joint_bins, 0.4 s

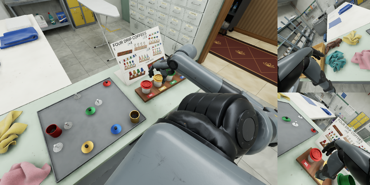R joints -46 43 40 132 62 -63 0, 327 -526 173, 1 0 -100, 100 -8 1, 65, tips 16 6 124, 27 87 125, 6 88 125, -13 40 67. L joints -13 64 41 131 67 -94 28, 429 466 364, 0 0 -100, -98 -19 0, 96, tips 17 13 122, 29 -106 123, 6 -107 125, -18 -107 121. Torso joints 769. Base. Head -52 50. Camera 97 -60 659, 39 -50 -77, -79 -62 0

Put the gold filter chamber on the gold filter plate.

124 133 126 134 162 126 77 173 128 128 128 128 128 128 128 128 128 128 128 128 128 128 128 128 128 128 128 255 128 128 128 128 128 128 128 128 128 128 128 128 128 128 128 128 128 128
